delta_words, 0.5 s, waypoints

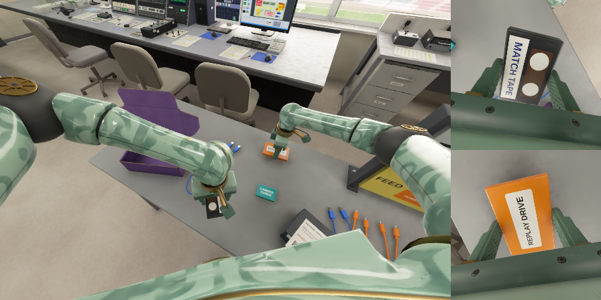R 233 584 441, 0 100 0, -35 0 -93, 72. L -31 486 180, -2 100 0, -98 -2 -18, 64. Base. Head -11 53. Camera 626, 0 80 60, 100 0 0

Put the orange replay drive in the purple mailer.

R left 9 up 77 near 42 cw 16 close 4 L left 64 up 12 away 85 tipaway 0 close 4 B500500500
